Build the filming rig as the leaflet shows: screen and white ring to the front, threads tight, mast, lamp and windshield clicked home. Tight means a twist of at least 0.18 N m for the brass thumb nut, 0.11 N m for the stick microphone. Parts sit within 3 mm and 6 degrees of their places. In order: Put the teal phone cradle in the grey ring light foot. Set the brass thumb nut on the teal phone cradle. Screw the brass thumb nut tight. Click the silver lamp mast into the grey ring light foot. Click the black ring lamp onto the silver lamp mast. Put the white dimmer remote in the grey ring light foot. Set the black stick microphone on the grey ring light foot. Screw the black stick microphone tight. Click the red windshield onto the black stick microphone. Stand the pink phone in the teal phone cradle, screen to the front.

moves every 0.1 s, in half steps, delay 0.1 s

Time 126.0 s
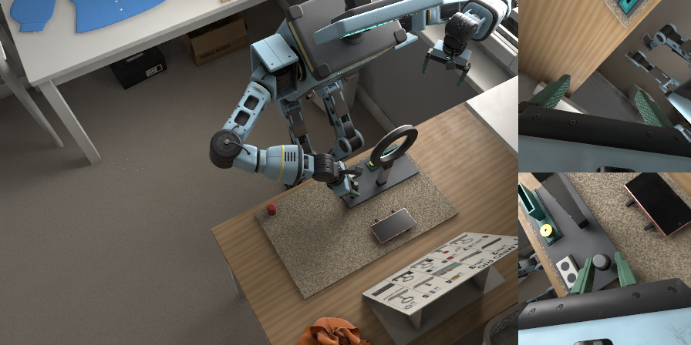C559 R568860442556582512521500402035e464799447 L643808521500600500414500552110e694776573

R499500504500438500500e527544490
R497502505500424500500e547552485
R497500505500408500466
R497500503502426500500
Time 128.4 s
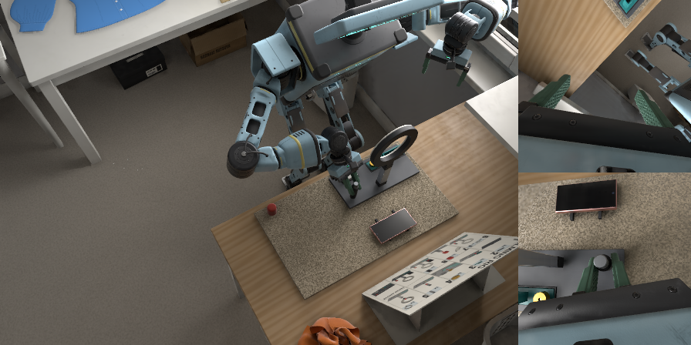C559 R568860440526581448412498452023e485811441 L643808521500600500414500552110e694776573

R494504499500594498500
R496504499500552498500
hold
hold
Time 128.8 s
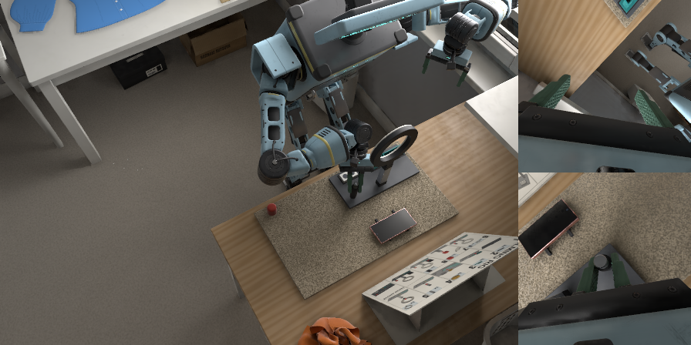C559 R567860440496581441400498505023e499814440 L643808521500600500414500552110e694776573

hold
R500500500500500500500
hold
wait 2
R500500500500500500515
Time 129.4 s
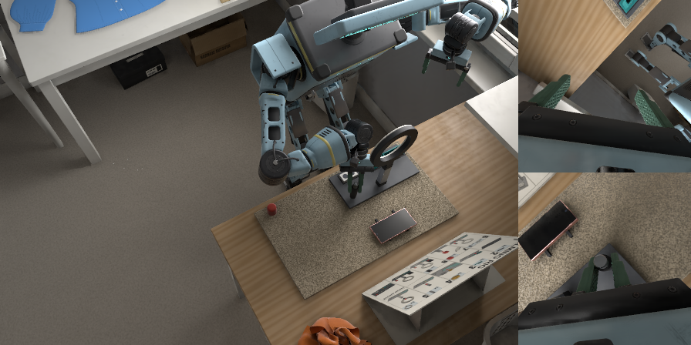C559 R567860440496581441400498505023e499814440 L643808521500600500414500552110e694776573

R500500500500500500512
hold
hold
R500500500500488500500
